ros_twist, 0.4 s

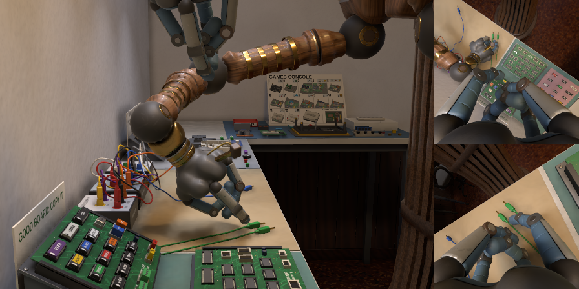R 468 141 39, -65 -18 -74, 72 19 -67, 0, tips 0 21 147, 20 0 179, 0 -25 106, -20 0 179. L 543 365 363, -23 -30 -93, -95 26 15, 0, tips 0 -20 150, 20 0 179, 0 24 107, -20 0 179. Base. Camera 581 1174 383, -6 -98 -18, -100 6 0

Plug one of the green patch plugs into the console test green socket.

right_twist: {linear: {x: -0.017, y: -0.015, z: -0.022}, angular: {x: -0.04, y: 0.15, z: -0.04}}
right_gripper: {position: 0.000}
right_thumb: {thumb_x: 0.000, thumb_y: -0.001, thumb_z: 0.007}
right_index: {index_x: 0.000, index_y: 0.000, index_z: 0.000}
right_middle: {middle_x: 0.000, middle_y: 0.000, middle_z: 0.000}
right_ring: {ring_x: 0.000, ring_y: 0.000, ring_z: 0.000}
left_twist: {linear: {x: 0.000, y: 0.000, z: 0.000}, angular: {x: 0.00, y: 0.00, z: 0.00}}
left_gripper: {position: 0.000}
left_thumb: {thumb_x: 0.000, thumb_y: 0.001, thumb_z: -0.006}
left_index: {index_x: 0.000, index_y: 0.000, index_z: 0.000}
left_middle: {middle_x: 0.000, middle_y: 0.000, middle_z: 0.000}
left_ring: {ring_x: 0.000, ring_y: 0.000, ring_z: 0.000}
cmd_vel: {linear: {x: 0.000, y: 0.000}, angular: {z: 0.000}}
